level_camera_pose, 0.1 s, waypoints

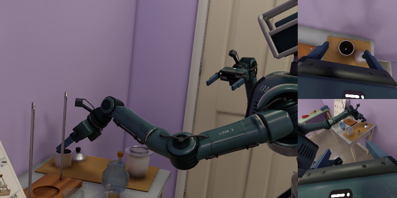R 316 214 1533, -63 39 -67, -72 3 70, 110. L -229 428 1253, -67 72 19, 28 1 96, 110. Base. Camera 515, 2 19 98, 99 -10 0
R579554633437539433428503570110 L443607563433572519528501596110 B500500500

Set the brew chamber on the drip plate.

L442608563433572520528500596110
